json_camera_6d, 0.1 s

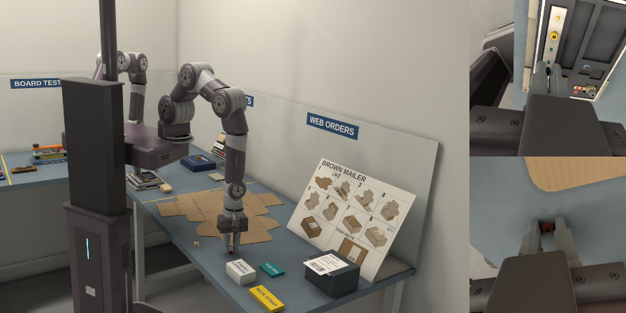R -12 314 1446, -5 96 28, 96 -3 29, 21. L -459 69 2002, -4 96 29, 85 -12 51, 7. Base. Camera 742, 4 -95 -29
{"right": {"position": [-0.012, 0.314, 1.446], "rotation": [-0.283, -0.284, 0.916, 0.958, -0.031, 0.286], "gripper": 0.021}, "left": {"position": [-0.459, 0.069, 2.002], "rotation": [-0.522, -0.271, 0.809, 0.852, -0.119, 0.510], "gripper": 0.007}, "base": [0.000, 0.000, 0.000]}

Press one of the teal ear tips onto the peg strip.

{"right": {"position": [-0.013, 0.314, 1.446], "rotation": [-0.283, -0.283, 0.917, 0.958, -0.032, 0.286], "gripper": 0.021}, "left": {"position": [-0.459, 0.069, 2.002], "rotation": [-0.522, -0.271, 0.809, 0.852, -0.119, 0.510], "gripper": 0.005}, "base": [0.000, 0.000, 0.000]}
